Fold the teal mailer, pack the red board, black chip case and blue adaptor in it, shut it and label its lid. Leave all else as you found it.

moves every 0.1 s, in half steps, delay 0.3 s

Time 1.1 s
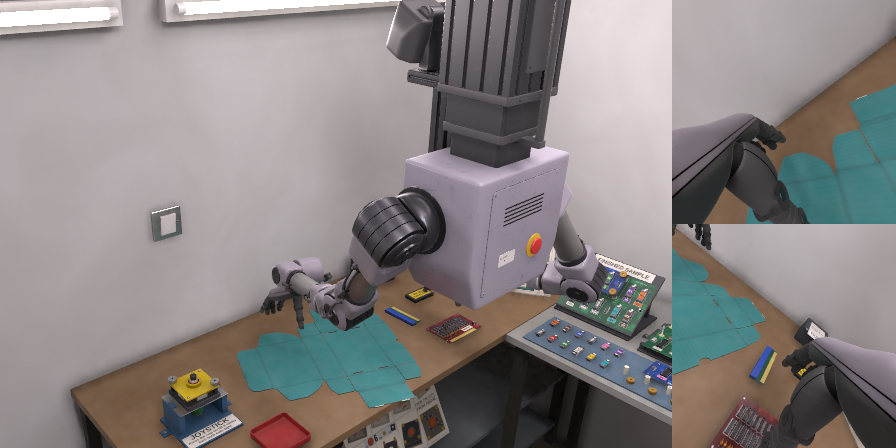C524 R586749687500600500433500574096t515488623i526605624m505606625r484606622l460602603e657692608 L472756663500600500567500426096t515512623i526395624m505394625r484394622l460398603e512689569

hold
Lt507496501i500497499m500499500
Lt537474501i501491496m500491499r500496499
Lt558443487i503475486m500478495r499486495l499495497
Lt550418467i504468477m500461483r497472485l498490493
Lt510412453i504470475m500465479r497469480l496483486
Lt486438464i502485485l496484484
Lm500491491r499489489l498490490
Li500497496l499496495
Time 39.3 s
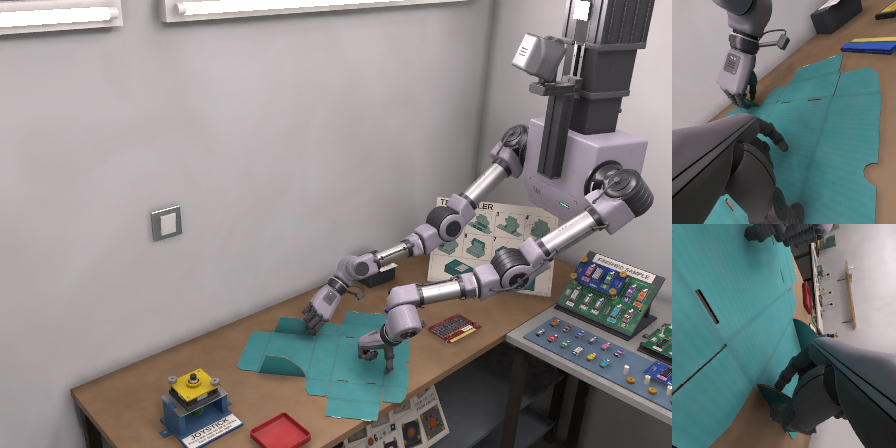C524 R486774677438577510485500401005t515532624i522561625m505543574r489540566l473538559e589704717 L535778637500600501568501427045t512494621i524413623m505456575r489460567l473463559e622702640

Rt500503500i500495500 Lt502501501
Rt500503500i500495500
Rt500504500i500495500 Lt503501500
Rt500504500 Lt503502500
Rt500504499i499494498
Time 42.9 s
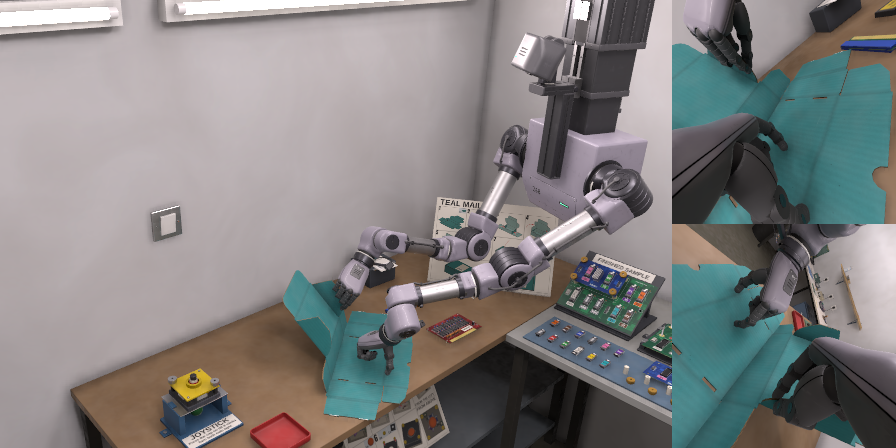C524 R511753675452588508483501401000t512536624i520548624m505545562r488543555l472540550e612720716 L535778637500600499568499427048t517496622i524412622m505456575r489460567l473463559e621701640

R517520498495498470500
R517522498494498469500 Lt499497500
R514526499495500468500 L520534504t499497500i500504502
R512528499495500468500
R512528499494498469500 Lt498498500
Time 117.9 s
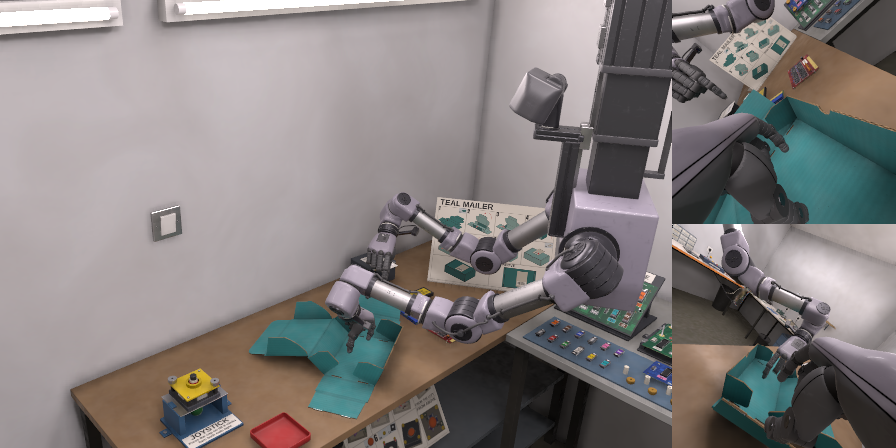C524 R542740695490593466472464411029t515516624i523577625m505543574r489540566l473537559e621724704 L522766647489599510442502418045t515495624i524414625m505457574r489460566l473462559e586717601

hold
R497500501
R495500502
hold
R498500499
hold
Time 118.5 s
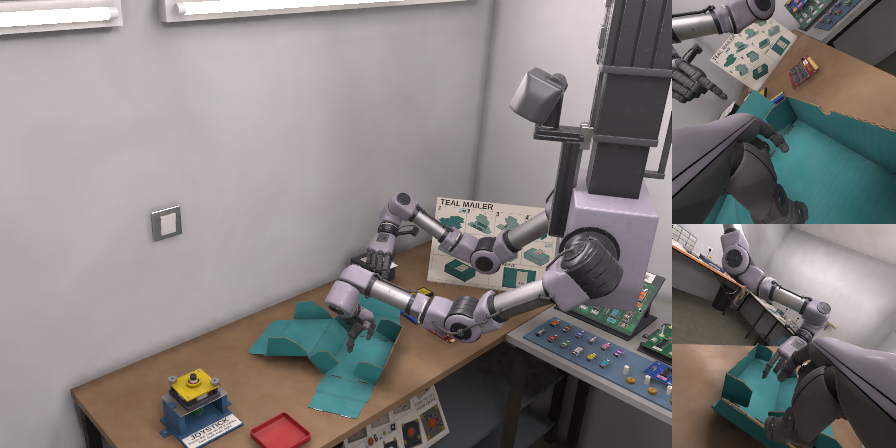C524 R542740695490593466472464411029t515516624i523577625m505543574r489540566l473537559e621724704 L522765647490599510442502418044t515494624i524414625m505457574r489460566l473462559e586717601

hold
L494496490499488488500t500499500i500504500
L490492481501476478500t500495500i500507500
L485488476501472476500t500492500i499510500
L485490476501472476500t500489500i499511500
L487490477500474475500t500490500i499510500
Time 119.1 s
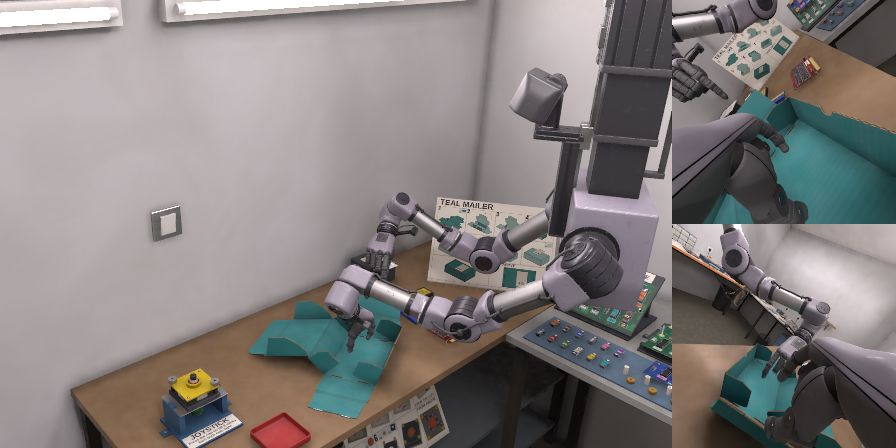C524 R541740695490593466472464411029t515516624i523577625m505543574r489540566l473537559e621723704 L522765647493599509446504416043t515493624i524415625m505457574r489460566l473462559e585717600

L485490476500474475500t500492500i500504500
L485490476501472476500t500494500i500503500
L485490476502472474500t500499500i500505500m500500499r500500499
L487490477501472476500t500502500i500500501m500499500r500501500
L485490476500472475500t500499500i500500501m500499500r500500501
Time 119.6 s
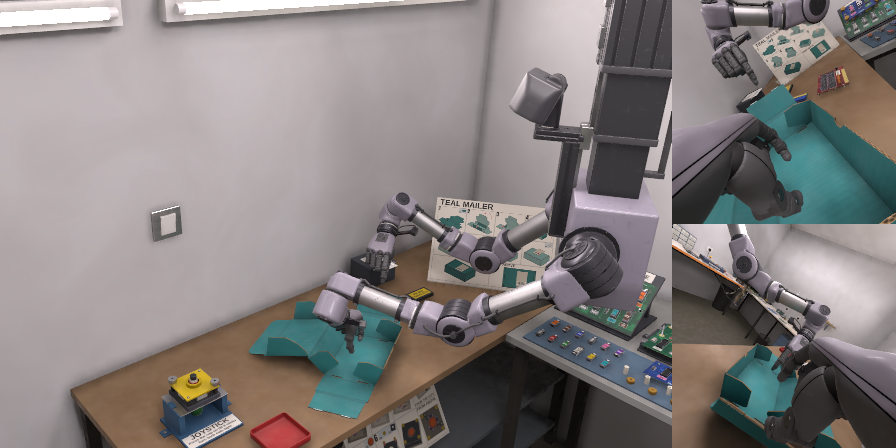C524 R541740695490593466472464411029t515516624i523577625m505543574r489540566l473537559e621723704 L519762641512599510468513406024t515482624i523429625m505457574r489460566l473462559e579715593

L488492476500472475500t500495499i500504499m500500501r500499500
L487492477501474478500t500487498i499512497m500500497r500500498l500500498
L492496485500484487500t500499500i500499500m500501500r500500499l500501500
Lr500500501l500500501
Lm500500502r500500501l500500501
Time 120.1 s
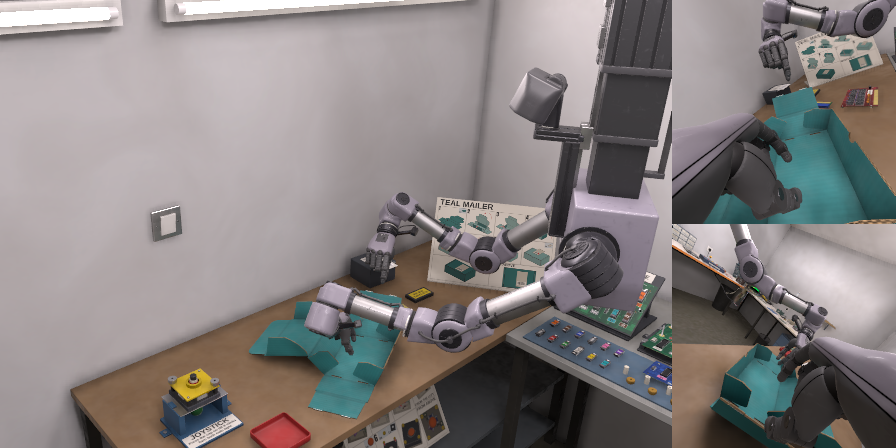C524 R541740695490593466472464411029t515516624i523577625m505543574r489540566l473537559e621723704 L516759634533593517501518402019t515478624i522432626m505456574r489460566l473462559e575714586

hold
B500501500
B501510496
B502524489
L498500495500500500500 B503535484
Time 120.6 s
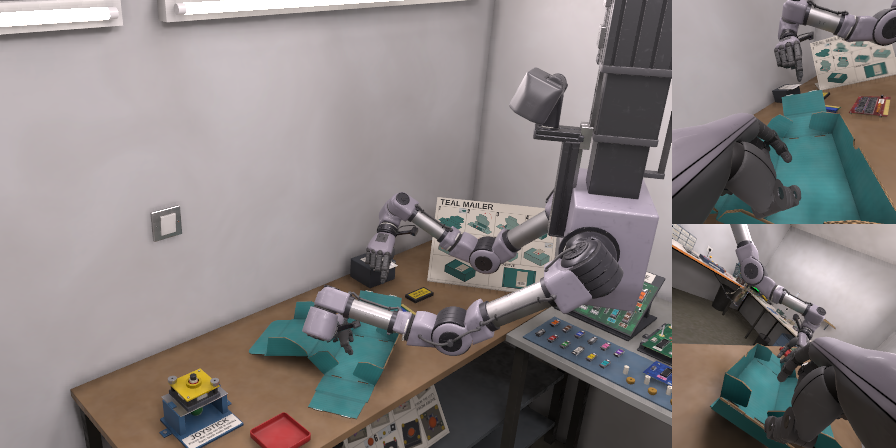C524 R541740695490593466472464411029t515516624i523577625m505543574r489540566l473537559e621723704 L515758632537591520509518402018t515476624i522431626m505457574r489460566l473462560e575714584

B503536484
B502525489
R502500505502500501500
hold
L502500505
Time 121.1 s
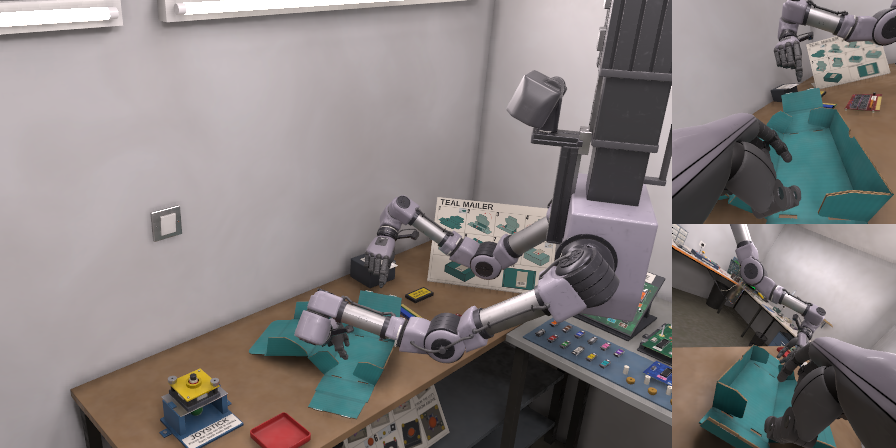C524 R540740689489593466469464412029t515516624i523577625m505543574r489540566l473537559e620723693 L512758627538591518506518402018t515476624i522431626m505456575r489460566l473462559e569714575

hold
hold
hold
hold
hold
